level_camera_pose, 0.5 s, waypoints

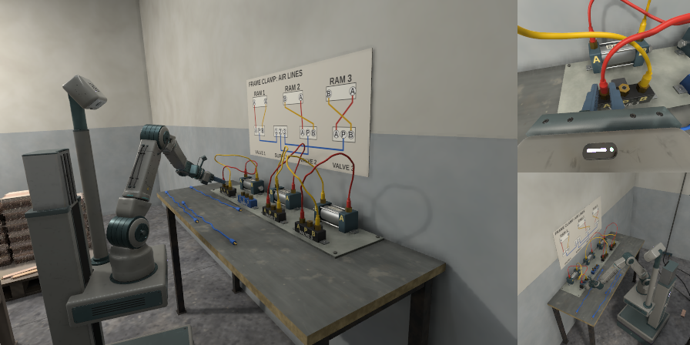R -216 353 1571, 82 44 36, 40 0 -91, 20. Base. Camera 429, -1 20 98, 100 4 0
R446588643582544536540500409020 B500500500

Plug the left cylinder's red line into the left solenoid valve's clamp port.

R446587643582543536540500409020
